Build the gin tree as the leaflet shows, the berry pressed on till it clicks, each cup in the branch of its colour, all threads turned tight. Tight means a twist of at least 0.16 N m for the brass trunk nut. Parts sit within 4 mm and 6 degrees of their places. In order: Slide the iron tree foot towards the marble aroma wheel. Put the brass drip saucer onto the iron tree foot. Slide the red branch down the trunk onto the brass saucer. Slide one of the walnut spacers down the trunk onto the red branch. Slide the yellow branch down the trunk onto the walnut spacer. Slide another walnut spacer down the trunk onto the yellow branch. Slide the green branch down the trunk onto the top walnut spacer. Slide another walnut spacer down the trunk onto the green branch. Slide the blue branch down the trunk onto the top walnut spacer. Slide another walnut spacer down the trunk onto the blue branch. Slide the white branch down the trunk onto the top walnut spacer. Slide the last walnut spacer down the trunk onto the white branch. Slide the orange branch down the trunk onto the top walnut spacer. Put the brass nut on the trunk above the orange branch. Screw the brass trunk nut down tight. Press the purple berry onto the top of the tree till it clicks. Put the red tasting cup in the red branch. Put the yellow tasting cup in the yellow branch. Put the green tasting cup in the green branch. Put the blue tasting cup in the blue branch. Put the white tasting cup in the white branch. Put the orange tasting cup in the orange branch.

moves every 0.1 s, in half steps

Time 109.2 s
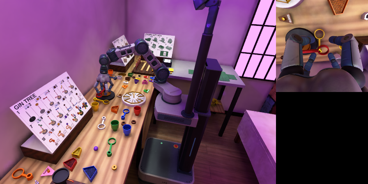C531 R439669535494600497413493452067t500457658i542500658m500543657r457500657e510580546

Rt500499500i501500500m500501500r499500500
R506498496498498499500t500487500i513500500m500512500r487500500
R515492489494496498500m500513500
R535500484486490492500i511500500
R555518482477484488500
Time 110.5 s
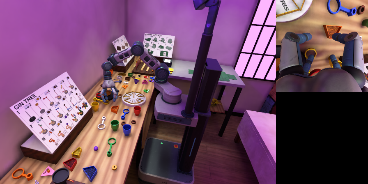C531 R453683527512593465426485435092t500444658i555500658m500556657r445500657e504587556

R499512497
R498524495
R499530493
R499530493
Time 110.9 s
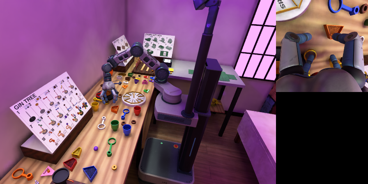C531 R452687526512593465425485435092t500444658i555500658m500556657r445500657e503589556

R506522490500500500500
R515514480
R520504473
R523500471
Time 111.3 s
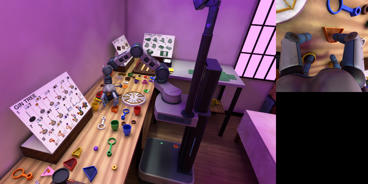C531 R455690522512593465425485435092t500444658i555500658m500556657r445500657e503589554

R523500471e514496488
R523500471
R522500472
R519498475
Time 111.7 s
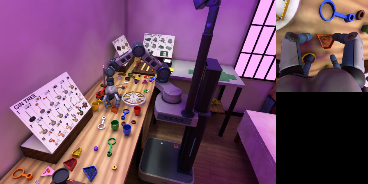C531 R460690516512593465425485435092t500444658i555500658m500556657r444500657e506587551

R509486489
R499472502
R496466505
R498470504
